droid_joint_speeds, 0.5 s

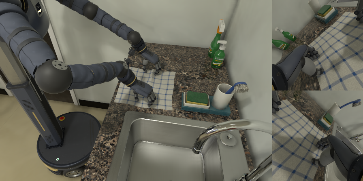R joints 59 57 -94 98 24 -54 89, 540 -321 925, 1 0 -100, 95 -31 1, 43, tips 14 16 125, 21 75 126, 4 73 125, -12 73 122, -27 74 109. L joints 56 -5 -75 47 35 -45 32, 631 -113 925, 1 -1 -100, -88 48 -2, 43, tips 14 -15 124, 21 -74 126, 4 -73 125, -12 -75 122, -28 -90 109. Torso joints 866. Base. Camera 381 -913 1589, 14 70 -70, 98 -20 0

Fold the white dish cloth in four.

[0.00, 0.00, 0.00, 0.00, 0.00, 0.00, 0.00, 0.73, -0.001, 0.006, -0.001, 0.000, -0.019, 0.000, 0.000, -0.015, 0.000, 0.000, -0.016, 0.000, 0.000, -0.015, 0.000, 0.00, -0.01, -0.01, -0.01, -0.01, -0.01, 0.00, 0.68, 0.000, 0.004, 0.002, 0.000, 0.017, 0.000, 0.000, 0.015, 0.000, 0.000, 0.018, 0.000, 0.000, 0.000, 0.000, 0.000, 0.000, 0.000, 0.000]
